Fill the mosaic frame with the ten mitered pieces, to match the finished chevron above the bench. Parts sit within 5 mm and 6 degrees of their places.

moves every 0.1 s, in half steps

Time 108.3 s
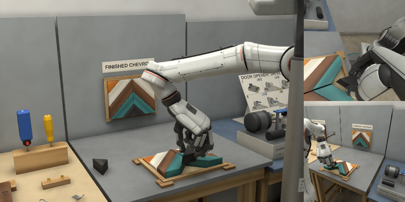C514 R530609508491597521593516468029t521540677i534589678m508591678r486559585l469558576e594528453

hold
hold
R500512500498498502500
R500524502
R502528502
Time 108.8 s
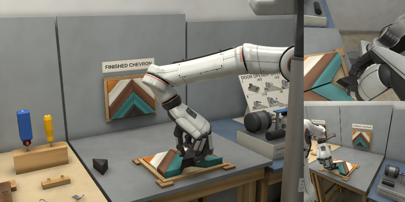C514 R530613508490598519593516468029t521540677i534589678m508591678r486559585l469558576e593528454

R502524502
R502516506
R502508514
R502502512
R500502506
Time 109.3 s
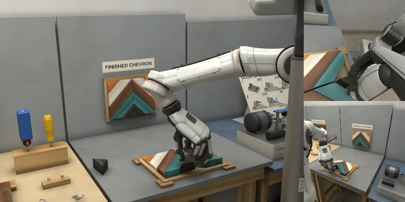C514 R530617510490598519593516468029t521540677i534589678m508591678r486559585l469558576e592528455

R500506500
R502510500
R502508500
R502506500
hold
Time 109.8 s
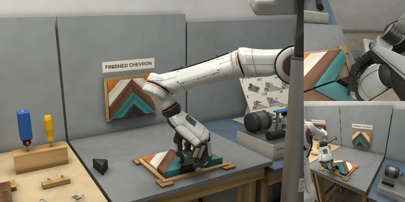C514 R529619510490598519593516468029t521540677i534589678m508591678r486559585l469558576e591529455

hold
hold
Rt500503499i500499500m500499500
Rt500499500i500499500m500499500
Ri500501500m500501500
Rt500498500i500502500m500502500
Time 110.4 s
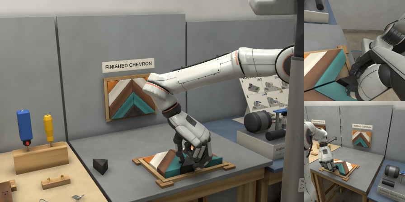C514 R530619510489598519593517468030t522539676i534590678m508591678r486559585l469558576e591529455

Rt500497500i500503500m500503500
Rt500496500i500503500m500503500
Rt500490500i500510500m500508500r500500503l500499502
Rt500489500m500508500r500498504l501498505
Rt500493500r500497505l501498505
